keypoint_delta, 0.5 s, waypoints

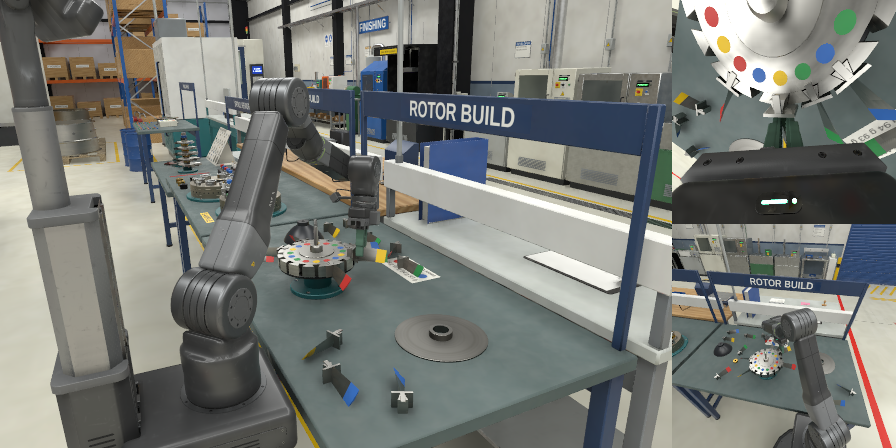R 54 470 1259, -8 97 -23, 36 25 90, 5. Base. Camera 593, -1 29 96, 100 3 0

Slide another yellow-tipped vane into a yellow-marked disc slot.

R500523500503501504499499495 B500500500
